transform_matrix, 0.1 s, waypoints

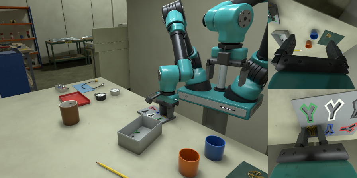R 598 1 24, 0 0 -100, -7 -100 0, 30. L 605 239 245, 0 0 -100, 0 100 0, 94. Camera 1231 455 435, -64 -68 -35, -72 69 -3
right matrix: 0.998 -0.066 -0.001 0.598 -0.066 -0.998 0.002 0.001 -0.001 -0.002 -1.000 0.024; gripper: 0.030
left matrix: -1.000 0.000 0.000 0.605 0.000 1.000 0.000 0.239 0.000 0.000 -1.000 0.245; gripper: 0.094

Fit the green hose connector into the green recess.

right matrix: 0.997 -0.074 0.000 0.601 -0.074 -0.997 0.002 0.001 0.000 -0.002 -1.000 0.043
